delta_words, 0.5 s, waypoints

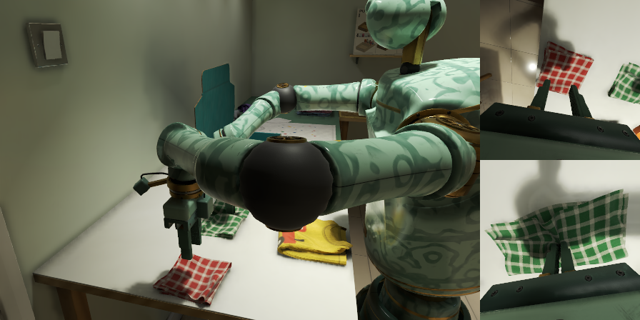R -29 472 810, 0 100 -1, 25 1 97, 6. L -98 396 541, 1 100 0, 26 -1 97, 38. Base. Camera 1266, 0 37 93, 100 0 0

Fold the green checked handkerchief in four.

R up 18 away 1 tipaway 0 close 6 L right 0 B500500500
